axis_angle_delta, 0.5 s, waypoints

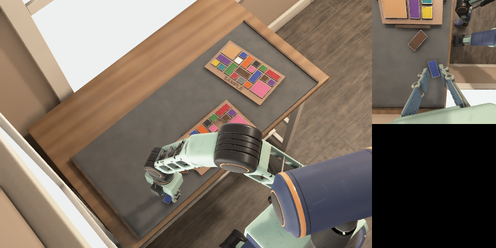R 360 242 42, 0 0 -100, -96 -27 0, 32. Base. Camera -90 438 1547, 36 -24 -90, -66 -75 -7

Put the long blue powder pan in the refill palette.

position: 0.0 0.0 -0.6; rotation: 0.13 -0.19 0.97 0.3
base: 0.0 0.0 0.0
